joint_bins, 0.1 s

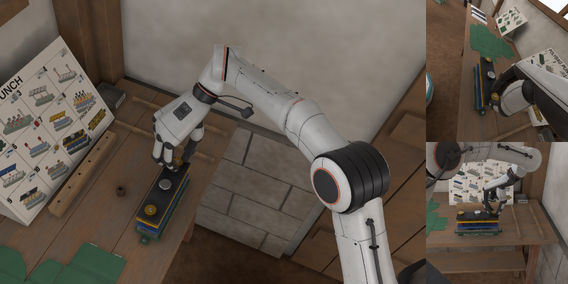R joints 88 37 71 7 98 -138, 211 -597 125, 0 2 -100, 98 20 0, 19, tips 21 46 176, 34 84 178, 9 87 178, -14 57 87, -30 57 78. Torso joints 460. Base. Camera 487 -39 997, -35 -52 -78, -90 42 12

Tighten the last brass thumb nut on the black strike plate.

128 115 148 145 95 161 6 128 130 128 128 128 128 128 127 128 128 128 127 128 128 127 128 128 128 128
